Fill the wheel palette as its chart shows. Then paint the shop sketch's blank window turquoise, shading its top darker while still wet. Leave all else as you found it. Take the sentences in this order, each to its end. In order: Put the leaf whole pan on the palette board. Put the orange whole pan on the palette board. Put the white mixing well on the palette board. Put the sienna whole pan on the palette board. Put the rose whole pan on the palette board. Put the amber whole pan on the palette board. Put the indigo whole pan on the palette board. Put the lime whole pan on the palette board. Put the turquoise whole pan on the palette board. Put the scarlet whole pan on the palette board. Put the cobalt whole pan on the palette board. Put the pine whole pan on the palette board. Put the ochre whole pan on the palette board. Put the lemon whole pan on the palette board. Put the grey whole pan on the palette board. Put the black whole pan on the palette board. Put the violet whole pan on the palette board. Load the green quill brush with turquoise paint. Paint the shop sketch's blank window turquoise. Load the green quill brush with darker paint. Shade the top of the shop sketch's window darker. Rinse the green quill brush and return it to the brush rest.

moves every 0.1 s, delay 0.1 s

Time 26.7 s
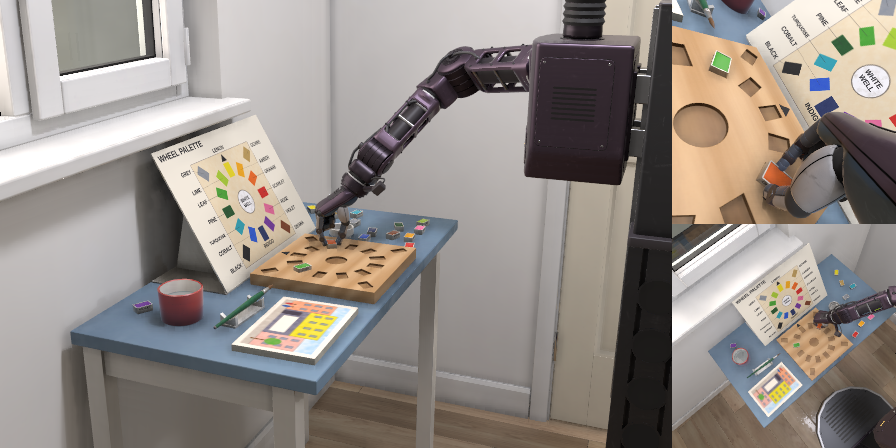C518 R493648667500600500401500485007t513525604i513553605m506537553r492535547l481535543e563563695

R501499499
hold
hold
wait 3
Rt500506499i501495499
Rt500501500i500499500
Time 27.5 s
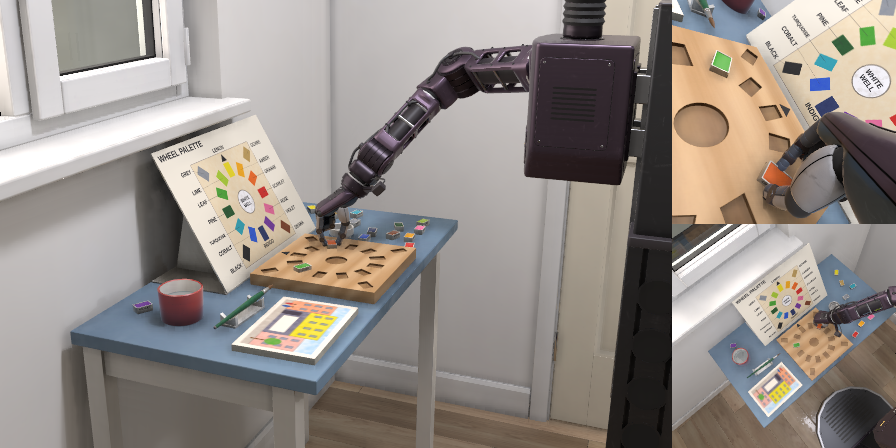C518 R493648667500600500401500485007t513525604i513553605m506537553r492535547l481535543e563563695

Rt500498500i500502500
Rt500496500i500504500
Rt500493500i500507500m500500502r500500501l500500501
Rt500495500m500500505l501498504
Ri500505500m500499506r500499505l500499503
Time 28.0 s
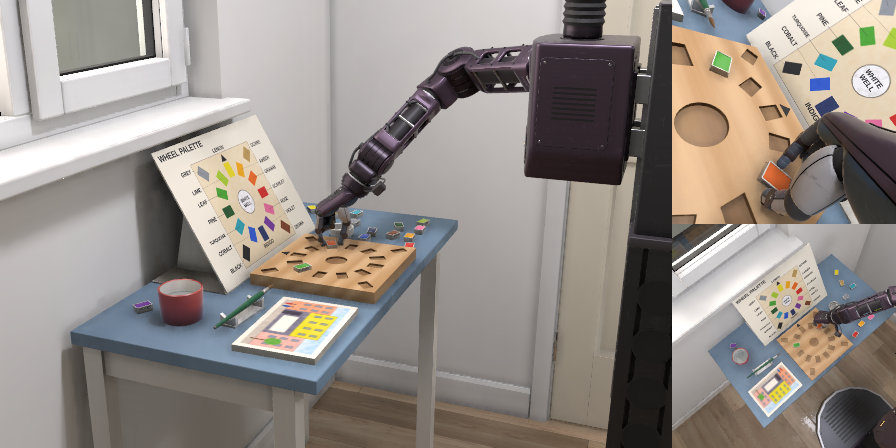C518 R493648667500600500401500485016t513520604i513558606m506537554r492535548l481535544e563563695

Rm499499506r500499504l501498504
Ri500500499m499500505l500499503
Ri500499500r500500502l501499503
hold
R500499499r500500502
R500495499r500500502l500500501
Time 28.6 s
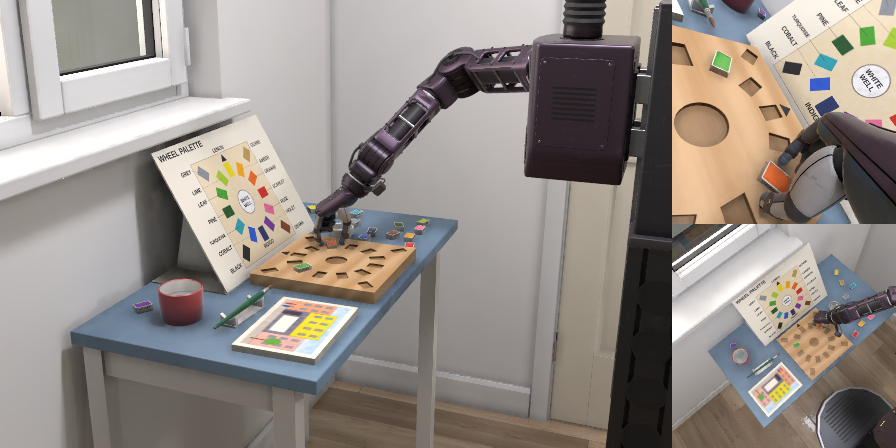C518 R493648667500600500401500485018t512518604i513561605m505537562r492534553l482533549e563563695

R500489499
R501485505t500488500i500512500
R503485514t500479500i500521500r500500501e507488506
R505488522500498499500e510487507
R506493524500496499500i500510499e507488505
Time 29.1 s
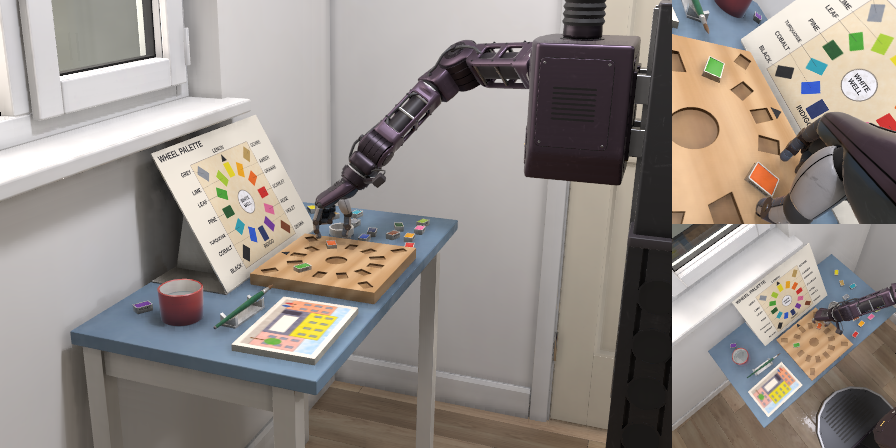C518 R493643670500600500401500485034t512508605i513572606m505537562r492534555l482533550e565559696

R505495525500494500500e502486502
R504496524500494500500e500487501
R503496525501494500500e508496504
R504496528501493500500e523519511
R507496536500490500500e530532513
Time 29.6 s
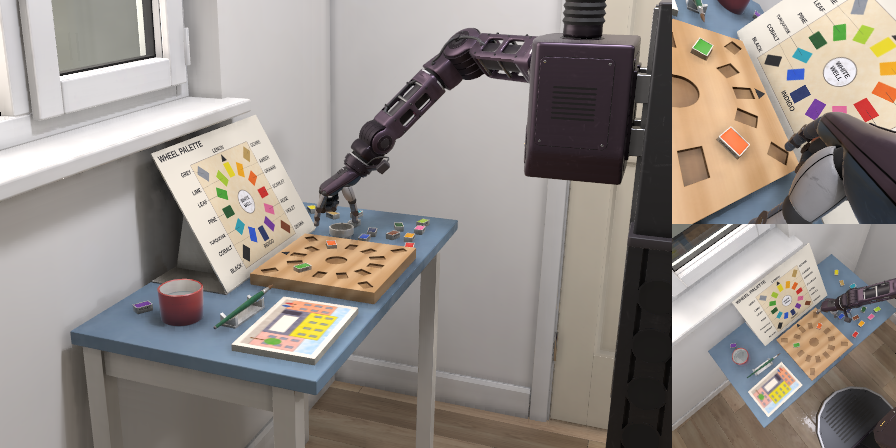C518 R495640683500600500403500477050t513497604i513582605m505537562r492534555l482533550e567553698

R509496540500488500500
R507497534500488501500
R505498523500490501500
R503499512
hold
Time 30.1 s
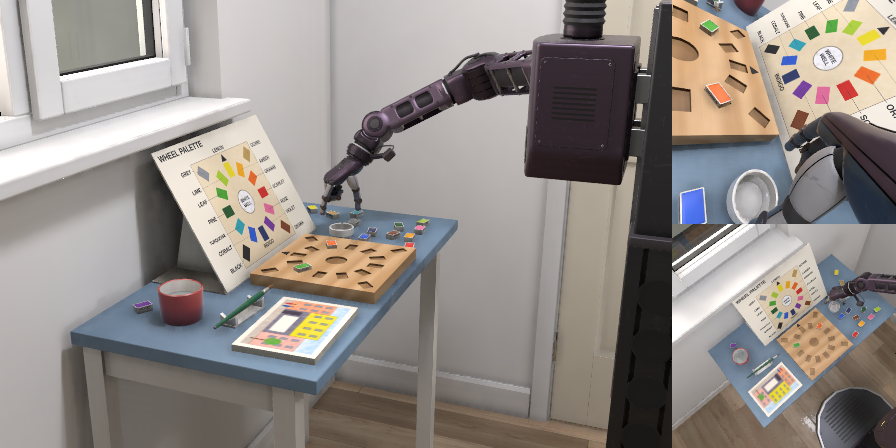C518 R498639699500600500408500460050t513497604i513582605m505537562r492534555l482533550e577566702

R500499499
hold
hold
hold
R501508499
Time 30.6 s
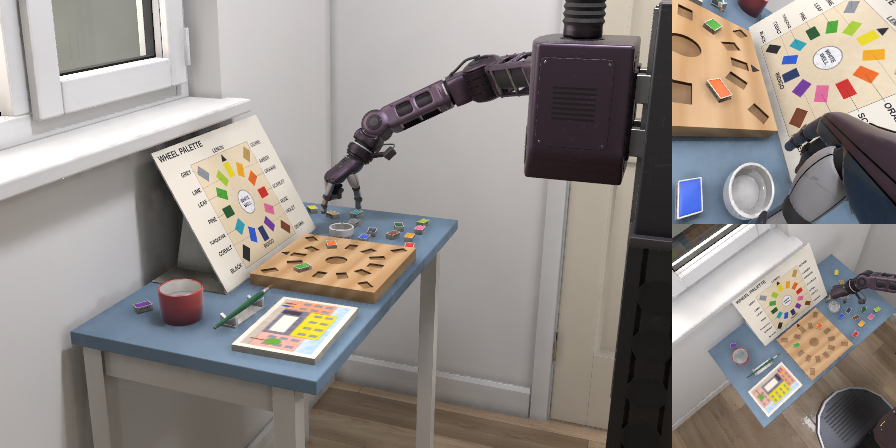C518 R498639701500600500409500459050t513497604i513582605m505537562r492534555l482533550e577567701

R501517498
R501522498
R501522498
R501520499
R501517499
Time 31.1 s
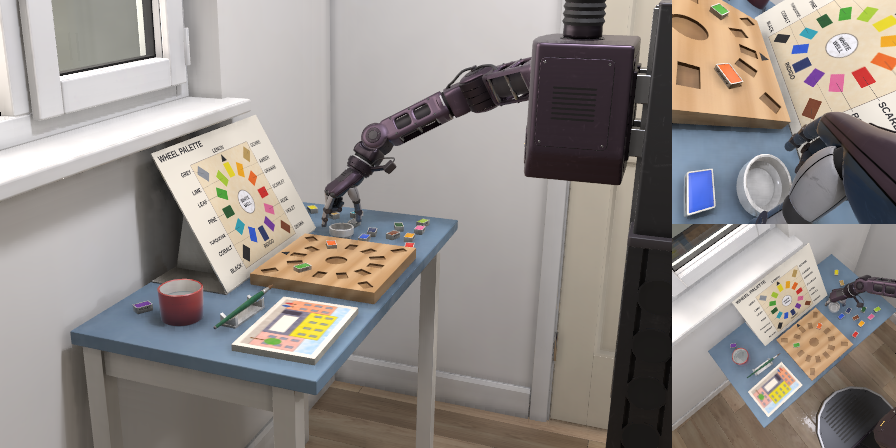C518 R498648700500600500409500459050t513497604i513582605m505537562r492534555l482533550e576572700

R500510499
hold
hold
Rt500507500i500494500
Rt500513500i500488500
Rt500512500i500488500
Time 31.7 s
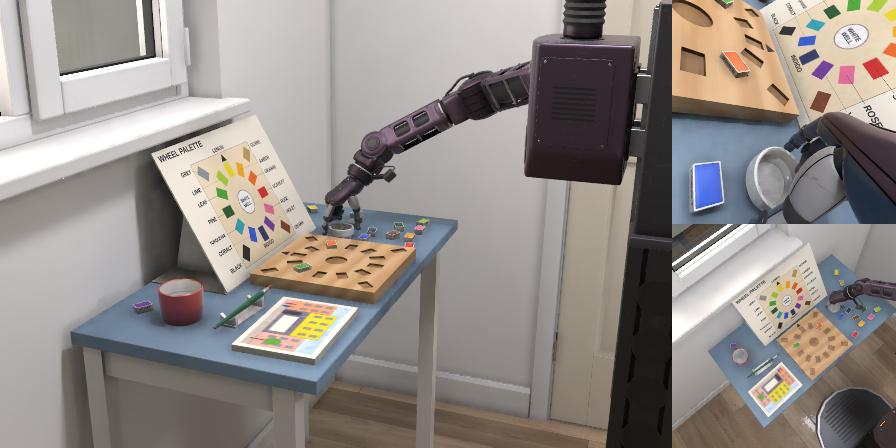C518 R498652700500600500409500459045t513500605i513578605m505537562r492534555l482533550e575576698

Rt500503500i500497500
Rt501508500i501492500m500500499r500500499l500500499
Rt501515499i501485499m500500497r500500497l501500498
Rt501518498i501482498
Rt501519498i501481498m500500497l501500498
